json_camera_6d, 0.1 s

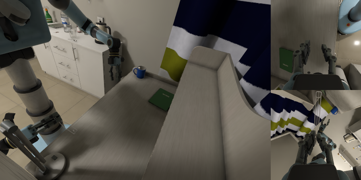R -350 120 557, 75 -47 47, -49 8 87, 0. L -136 -71 824, -1 97 24, -87 -12 47, 38. Camera 644, 12 -76 -63
{"right": {"position": [-0.350, 0.120, 0.557], "rotation": [0.449, 0.877, 0.168, -0.488, 0.083, 0.869], "gripper": 0.000}, "left": {"position": [-0.136, -0.071, 0.824], "rotation": [-0.490, 0.204, -0.848, -0.872, -0.123, 0.474], "gripper": 0.038}}

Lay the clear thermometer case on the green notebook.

{"right": {"position": [-0.344, 0.118, 0.554], "rotation": [0.384, 0.869, 0.312, -0.505, -0.085, 0.859], "gripper": 0.000}, "left": {"position": [-0.160, -0.046, 0.796], "rotation": [-0.539, 0.045, -0.841, -0.840, -0.090, 0.534], "gripper": 0.038}}
